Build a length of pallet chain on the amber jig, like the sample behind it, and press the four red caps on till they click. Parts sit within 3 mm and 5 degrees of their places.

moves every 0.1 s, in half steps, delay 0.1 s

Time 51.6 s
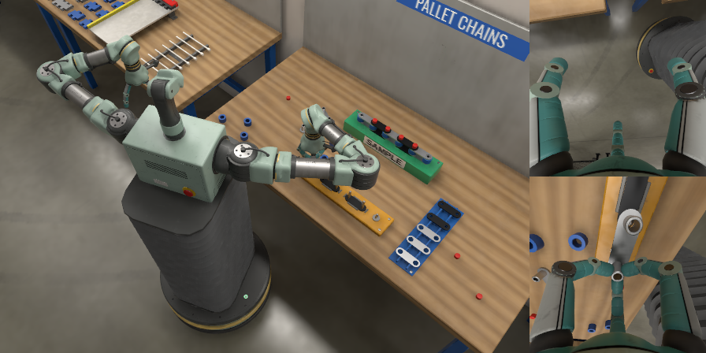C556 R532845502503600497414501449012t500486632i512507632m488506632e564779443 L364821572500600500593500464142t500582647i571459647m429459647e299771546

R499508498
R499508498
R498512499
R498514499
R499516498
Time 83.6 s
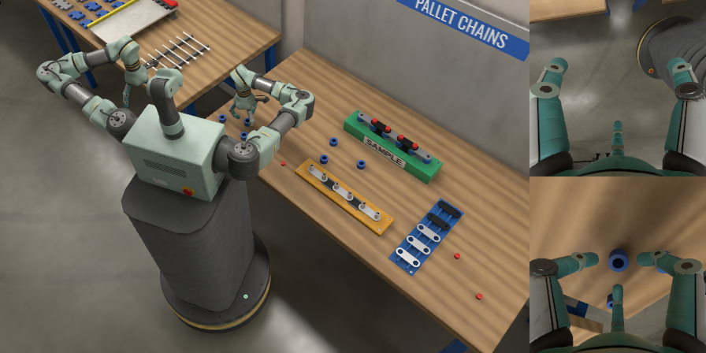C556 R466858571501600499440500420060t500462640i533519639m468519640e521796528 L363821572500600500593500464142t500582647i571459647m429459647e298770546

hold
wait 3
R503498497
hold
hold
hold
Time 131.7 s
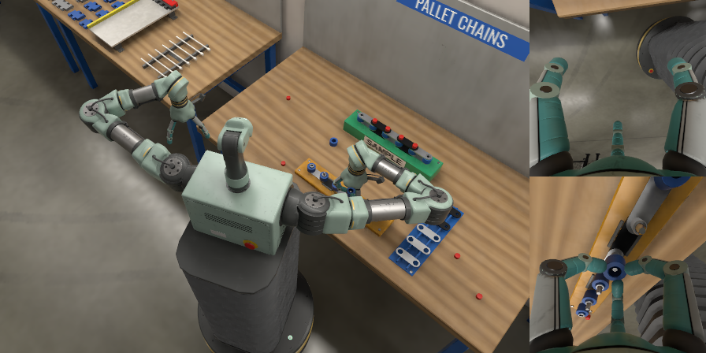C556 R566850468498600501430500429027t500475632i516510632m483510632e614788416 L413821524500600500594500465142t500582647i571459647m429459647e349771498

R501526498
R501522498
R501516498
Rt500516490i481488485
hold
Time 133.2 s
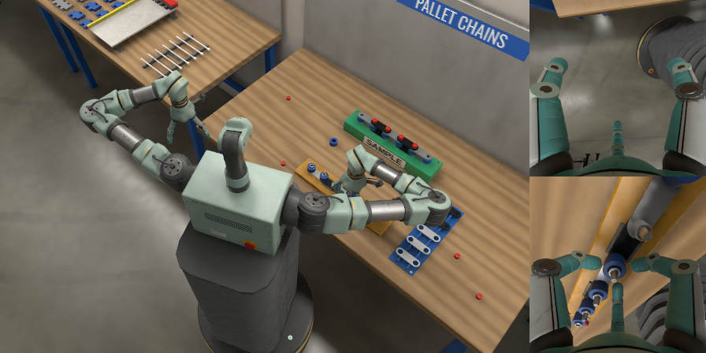C556 R566856468498600501429499429044t500467634i524515633m475514633e613790415 L413821524500600500594500465142t500582647i571459647m429459647e349771498

R496446520
R494452555
R490464591t500498502
R488482619t500500501
R486494632t500501500
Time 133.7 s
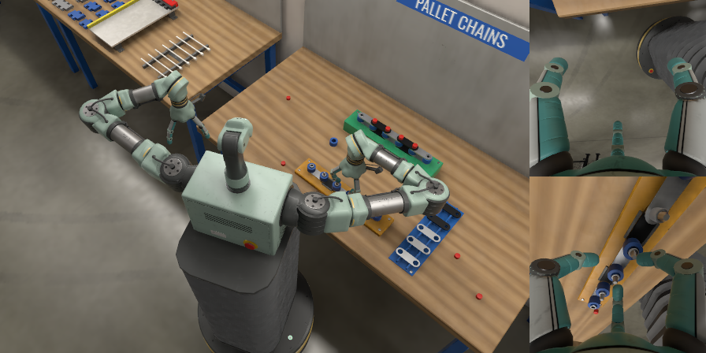C556 R564846479498600501430500429059t500462640i533518639m468519639e612787423 L413821523500600500594500465142t500582647i571459647m429459647e349771498

R486502633499500498500t500500499e459496619
R486508633t500499500
R484512633
R486518633
R486522633502498499500
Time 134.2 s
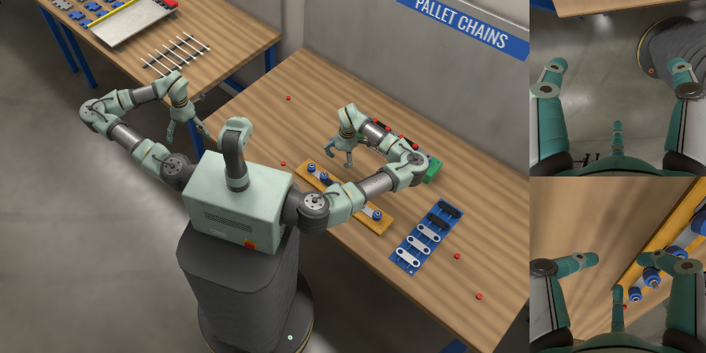C556 R561847509499600499430499429060t500462640i533518639m468519639e603787449 L413821524500600500594500465142t500582647i571459647m429459647e349771498

R488526632
R487532621
R490534605
R493534573501500498500
R498528543
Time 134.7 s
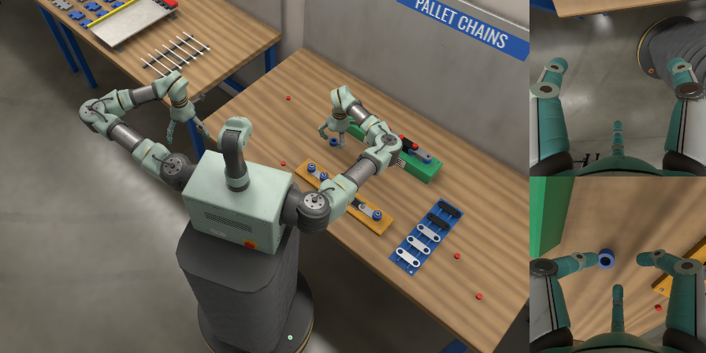C556 R558854536499600499430499428060t500462640i533518639m468519639e587789470 L413821524500600500594500465142t500582647i571459647m429459647e348771497

R499518516
hold
hold
hold
hold
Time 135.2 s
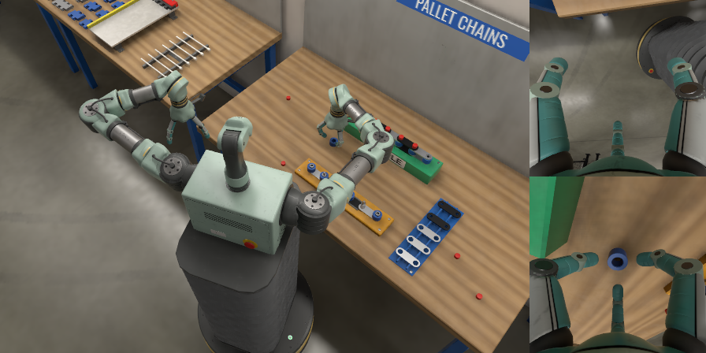C556 R557857540500600499430500428060t500462640i533518639m468519639e582791474 L413821524500600500594500465142t500582647i571459647m429459647e348771497

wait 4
R502506499t500502498i496498495m504498495
R502518499502502501500t500506494i495498494m504497494
R502532499i496498494m504497494
R501540496i496498497m504498497
R501538496t500501498i496498499m504498499
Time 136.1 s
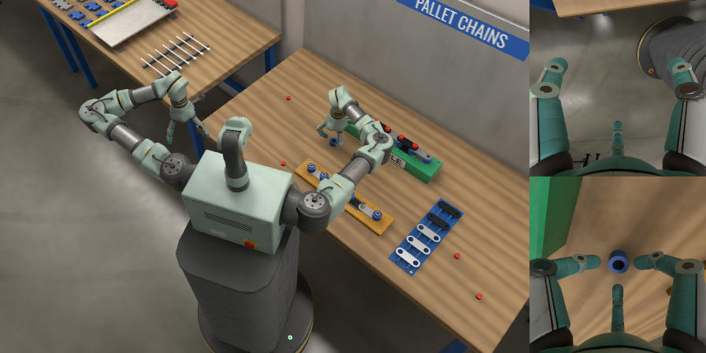C556 R558860540500600500430500429050t500467635i528516634m472516634e582793474 L413821524500600500594500465142t500582647i571459647m429459647e348771497

R501530496i496498500m504498500
R501516498t500502499i496497500m504497500
Rt500503500i496497500m504497500
R501500498t500504500i496497500m504497500
Rt500503500i496498500m505498500
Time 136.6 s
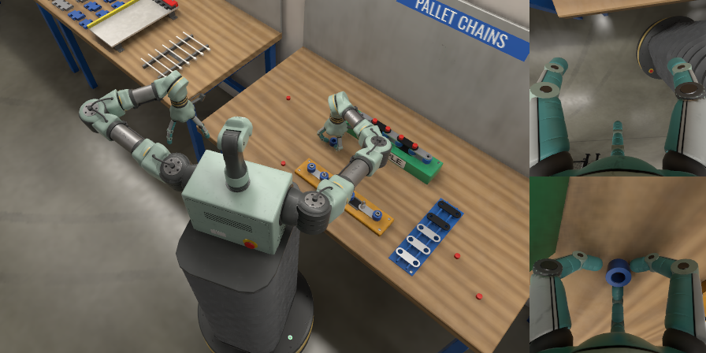C556 R558867540500600500430500429040t500469633i523513633m477513633e581797474 L413821524500600500594500465142t500582647i571459647m429459647e348771497

Rt500505500i495498500m505498500
R501496496t500506500i495498500m505498500
R501486496i496497500m505497500
R503474490t500503498i496497497m505497497
R507462469t500508494i488492490m513492490
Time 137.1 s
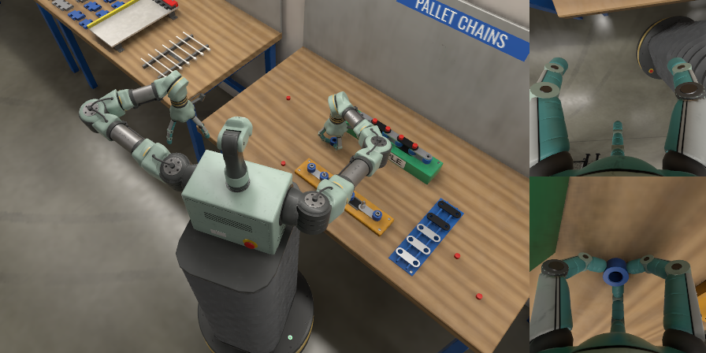C556 R558866540500600500430500429030t500474634i519511634m482511634e581796474 L413821524500600500594500465142t500582647i571459647m429459647e348771497

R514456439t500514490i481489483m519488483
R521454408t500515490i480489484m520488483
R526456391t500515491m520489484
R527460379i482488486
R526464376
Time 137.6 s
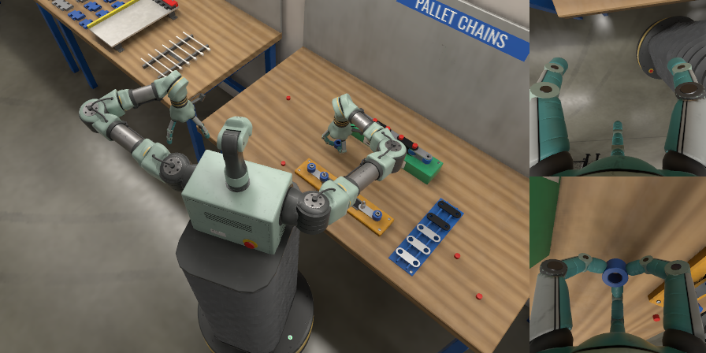C556 R561858527500600501430501429028t500475632i517511631m482510632e592792463 L413821524500600500594500465142t500582647i571459647m429459647e348771497

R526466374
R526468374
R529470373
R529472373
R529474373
